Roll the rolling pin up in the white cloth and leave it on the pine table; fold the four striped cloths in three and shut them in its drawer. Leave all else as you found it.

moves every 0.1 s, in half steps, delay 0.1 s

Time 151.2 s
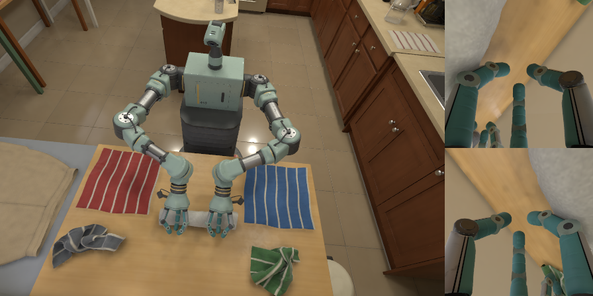C555 R473730316494568426589537527024t500480646i518511647m483510647e421682402 L514730315495567426584463460026t500521647i520489648m483490647e579680392

R500504502
Ri503501500 Li502498500
Li501498500
R500500504 L500500502i501499500
R500494504i503502500 L500494502
R500486504i503502501 L500484502
R500476502i502502501 L500474504i501499500
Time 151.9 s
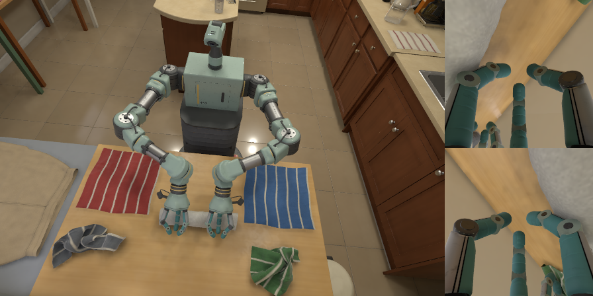C555 R473730316495568426589537527024t500480646i519510647m483510647e421682402 L514730314495567426584463460025t500521647i518489647m483490647e579680392

R501468512 L500466514e500478502
R500462532i499500500 L500464532i499501500e511470507
R502466555i497499499 L502466555i498501500
R502472573 L502474573
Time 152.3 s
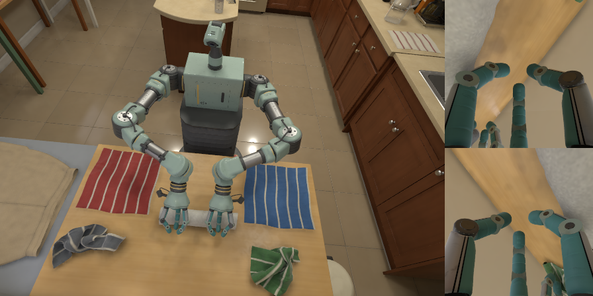C555 R474726318495567426589537527025t500480646i520512647m483510647e419678404 L514725316494567426584463460025t500521647i519489647m483490647e580676393

R502480575i498499499 L504482575
R502490569i499499500 L504492569
R504498555 L504496555
R503502541 L503502541
